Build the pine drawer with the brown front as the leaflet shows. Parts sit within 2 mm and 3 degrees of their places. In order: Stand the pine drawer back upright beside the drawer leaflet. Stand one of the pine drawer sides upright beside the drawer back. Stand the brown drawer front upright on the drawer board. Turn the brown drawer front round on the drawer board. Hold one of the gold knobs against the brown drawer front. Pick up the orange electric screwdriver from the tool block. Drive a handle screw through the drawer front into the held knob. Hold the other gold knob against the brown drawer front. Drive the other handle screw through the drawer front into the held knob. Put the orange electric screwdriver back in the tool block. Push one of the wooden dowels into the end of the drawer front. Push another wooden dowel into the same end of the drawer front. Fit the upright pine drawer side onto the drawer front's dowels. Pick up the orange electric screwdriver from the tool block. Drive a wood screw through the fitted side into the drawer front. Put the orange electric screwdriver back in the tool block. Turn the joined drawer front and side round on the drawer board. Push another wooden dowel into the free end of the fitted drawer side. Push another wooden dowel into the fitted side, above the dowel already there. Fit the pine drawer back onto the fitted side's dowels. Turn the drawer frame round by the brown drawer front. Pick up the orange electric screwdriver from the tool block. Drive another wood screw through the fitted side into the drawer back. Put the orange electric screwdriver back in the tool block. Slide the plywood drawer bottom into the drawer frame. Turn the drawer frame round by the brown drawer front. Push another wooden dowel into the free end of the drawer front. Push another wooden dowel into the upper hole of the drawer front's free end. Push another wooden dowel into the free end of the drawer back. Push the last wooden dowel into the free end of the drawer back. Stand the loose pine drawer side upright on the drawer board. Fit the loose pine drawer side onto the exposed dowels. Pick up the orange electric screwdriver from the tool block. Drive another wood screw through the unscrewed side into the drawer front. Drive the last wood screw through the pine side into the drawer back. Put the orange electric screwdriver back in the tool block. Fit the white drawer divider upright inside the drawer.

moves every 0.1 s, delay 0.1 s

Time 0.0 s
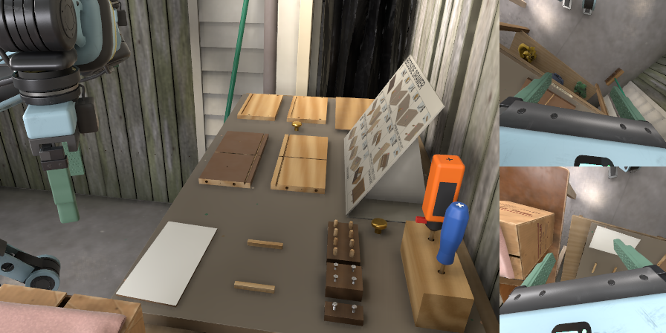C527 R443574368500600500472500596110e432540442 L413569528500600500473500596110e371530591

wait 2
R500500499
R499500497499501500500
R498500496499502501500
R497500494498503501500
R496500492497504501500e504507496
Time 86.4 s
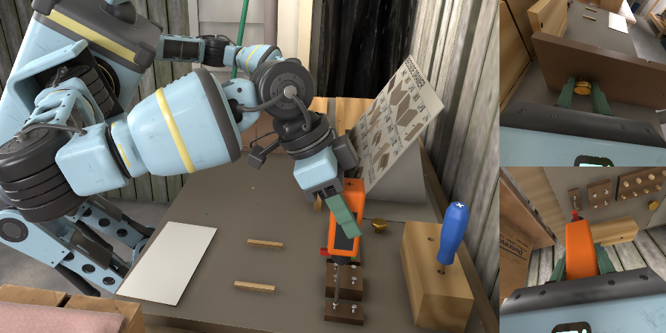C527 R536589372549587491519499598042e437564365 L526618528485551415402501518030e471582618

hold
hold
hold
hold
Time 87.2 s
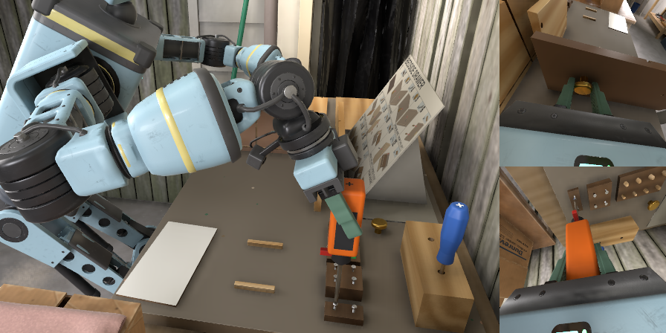C527 R536589372549587491519499598042e437564365 L526618528485551415402501518030e471582618

R500495500
R500490500
R500487500
R500487500
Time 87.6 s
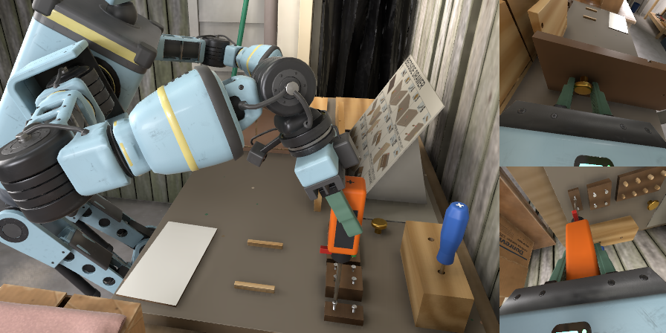C527 R536588372548587492519499598042e438563366 L526618527485551415402501518030e471582618

R500484500
R499482500
R499486501
hold
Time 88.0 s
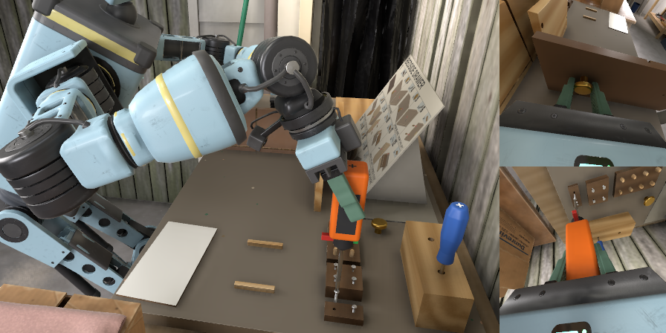C527 R536582372549587492519499598042e439562366 L526618527485551415402501518030e471582618

R500499500
hold
hold
hold
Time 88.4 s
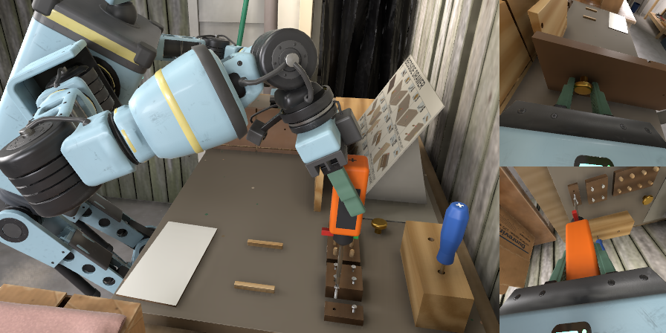C527 R536580372549587492519499598042e440562366 L526618527485551415402501518030e471582618

R489480502
R478461505500501500500
R471456512504503501500
R472465520508505502500
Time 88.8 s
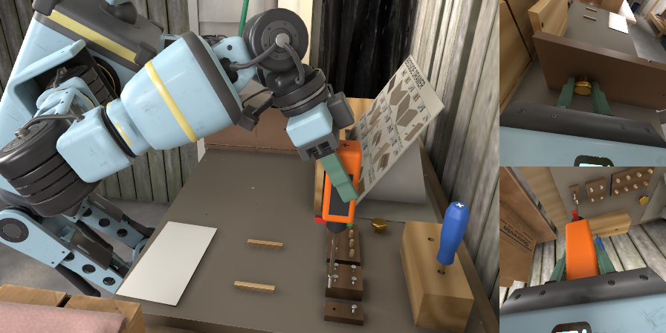C527 R532573372549587491520499598042e439561366 L526618527485551415402501518030e471582618

R478482528513508504500
R485500534517511505500
R491514536519512505500
R494520535519512505500
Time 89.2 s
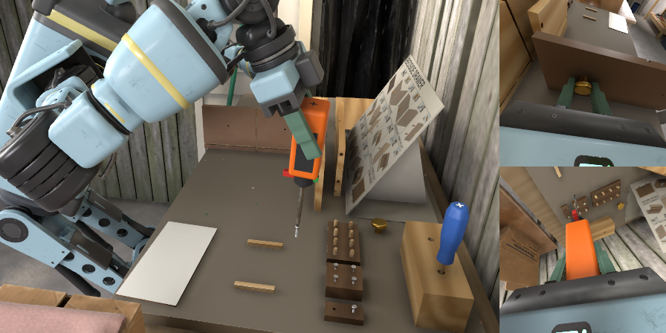C527 R523564384544590502531483594042e439560366 L526618527485551415402501518030e471582618

R495523535519512506500
R496524536519512506500
R497524535519512506500
R497524535520513506500
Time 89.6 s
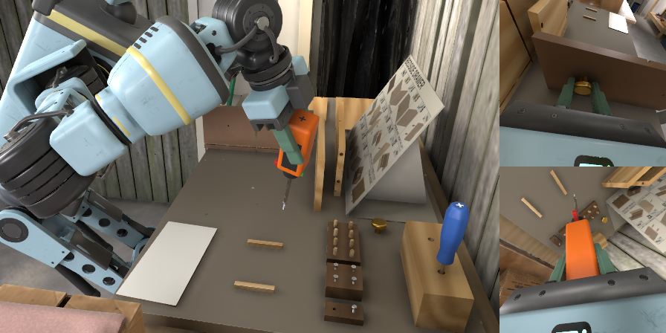C527 R521574398539590519549462579042e437562365 L526618527485551415402501518030e471582618

R496524535519513507500
R496523536519512507500
R497523536518511508500
R496524535518511510500
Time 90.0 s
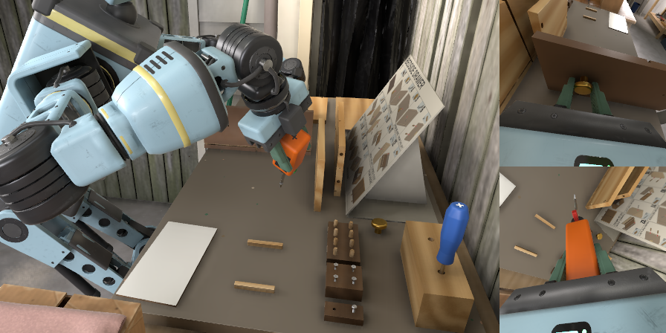C527 R520584413536586536566449555042e434564365 L526618527485551415402501518030e471582618

R496524536518511511500
R496524535517510512500
R496523535517510513500
R496523535517510514500
